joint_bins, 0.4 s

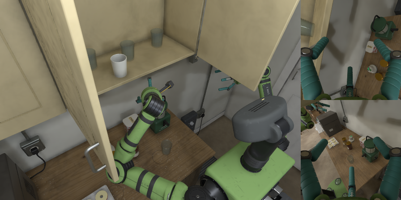R joints 22 54 29 105 -63 86 -51, 445 -318 508, 50 84 -21, 85 -43 31, 102. L joints 78 29 -34 117 -124 92 4, 543 65 562, 76 -45 -46, -64 -62 -45, 102. Torso joints 929. Camera -23 464 1166, 59 -42 -69, -58 -81 0

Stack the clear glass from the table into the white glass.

128 128 128 128 128 128 128 255 73 141 116 150 104 83 116 254 128
